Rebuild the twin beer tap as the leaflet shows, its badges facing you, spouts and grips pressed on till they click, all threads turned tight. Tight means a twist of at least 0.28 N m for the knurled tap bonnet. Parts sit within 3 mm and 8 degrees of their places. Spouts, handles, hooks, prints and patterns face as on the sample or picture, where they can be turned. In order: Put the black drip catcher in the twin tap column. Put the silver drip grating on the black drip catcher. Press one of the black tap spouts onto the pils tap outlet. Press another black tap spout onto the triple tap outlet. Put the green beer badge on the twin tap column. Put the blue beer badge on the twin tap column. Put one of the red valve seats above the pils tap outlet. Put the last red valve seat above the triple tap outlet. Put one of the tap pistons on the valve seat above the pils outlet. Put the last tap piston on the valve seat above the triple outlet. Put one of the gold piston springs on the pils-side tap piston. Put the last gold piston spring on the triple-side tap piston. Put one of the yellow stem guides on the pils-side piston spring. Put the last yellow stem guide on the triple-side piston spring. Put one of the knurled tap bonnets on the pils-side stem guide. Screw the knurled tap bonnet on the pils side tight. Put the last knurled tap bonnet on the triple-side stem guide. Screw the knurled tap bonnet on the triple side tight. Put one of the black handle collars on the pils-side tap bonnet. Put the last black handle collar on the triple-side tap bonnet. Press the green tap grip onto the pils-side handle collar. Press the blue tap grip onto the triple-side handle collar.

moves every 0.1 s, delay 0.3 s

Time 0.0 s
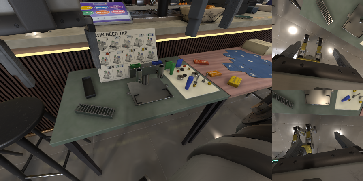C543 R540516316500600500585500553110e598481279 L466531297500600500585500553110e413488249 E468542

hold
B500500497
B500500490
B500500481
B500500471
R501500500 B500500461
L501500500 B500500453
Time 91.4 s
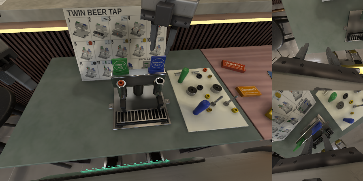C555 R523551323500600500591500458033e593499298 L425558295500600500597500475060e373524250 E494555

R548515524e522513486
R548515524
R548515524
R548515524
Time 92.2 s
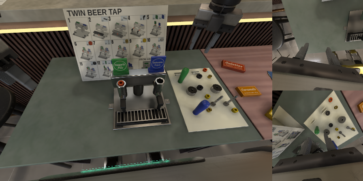C555 R565564344499600500591501458043e611512288 L425558295500600500597500475060e373524250 E494555

R540531520e500509502
R532540516e498513506
R524547512
R515548508
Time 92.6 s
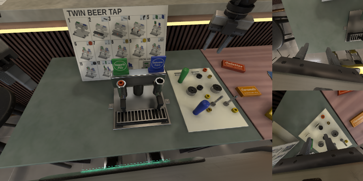C555 R584574353499600500591501458043e613516287 L425558295500600500597500475060e373524250 E494555

R508545505
R503533502
R500520500
R499509500
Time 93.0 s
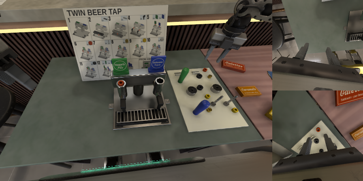C555 R594593358500600500591500458043e611524290 L425557296500600500597500475060e373524250 E494555

hold
R500500500
hold
hold
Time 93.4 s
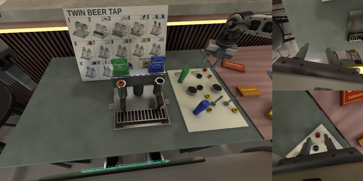C555 R594601358500600500591500458043e611526291 L425558295500600500597500475060e373524250 E494555

R500504500
R501508500
R501511500
R500510500
R500506500
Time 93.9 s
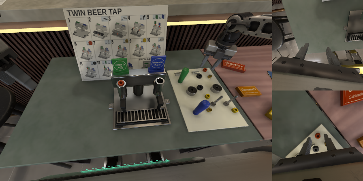C555 R594602358500600500591500458043e610526291 L425558295500600500597500475060e373524250 E494555

hold
hold
R500500500500500500474
hold
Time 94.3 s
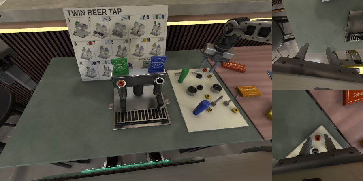C555 R594605358500600500591500458043e610528291 L425557295500600500597500475060e373524250 E494555

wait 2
R500499500
R500494500
R498487498
R493478490
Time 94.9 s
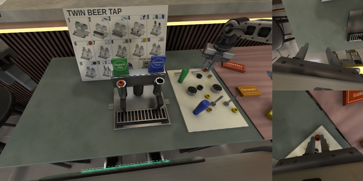C555 R594605358500600500591500458019e610528291 L425557295500600500597500475060e373524250 E494555

R486472481
R478474471
R471478464e514489480
R469480461e512490481
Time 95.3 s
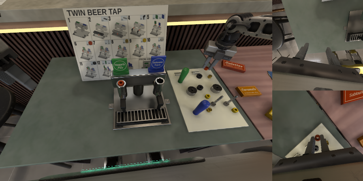C555 R592598355500600500591500458019e613524287 L425558295500600500597500475060e373524250 E494555

R468481460 Le500498499
R466481461
R464480464
R462480467
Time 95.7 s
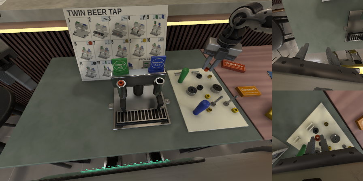C555 R580588340500600501591500458019e619520279 L425557295500600500597500475060e373523250 E494555

R459480470
R456480474
R455480477
R453480481e477480525
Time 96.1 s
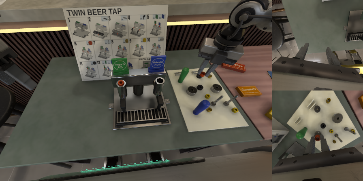C555 R565580325500600501591500458019e619518279 L425557295500600500597500475060e373523250 E494555

R452481484
R451481486
R452481487
R455483488
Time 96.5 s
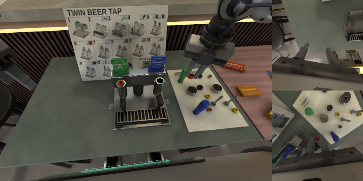C555 R545571316500600500591500458019e609510289 L425557295500600500597500475060e373523250 E494555

R460488489e466482518
R474498493e477491512
R489506497e489499506
R497507500e497503503
